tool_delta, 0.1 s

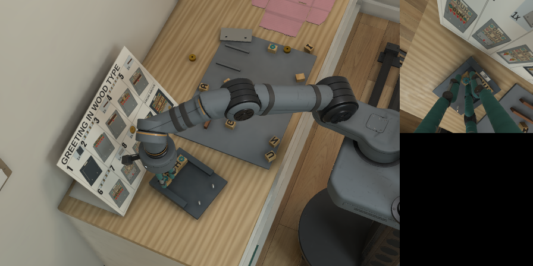R -204 1573 682, 0 100 -1, -79 0 62, 27. Base. Camera 1644, -6 88 47, 100 6 0

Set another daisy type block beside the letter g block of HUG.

R500500504500500500494 B500500500
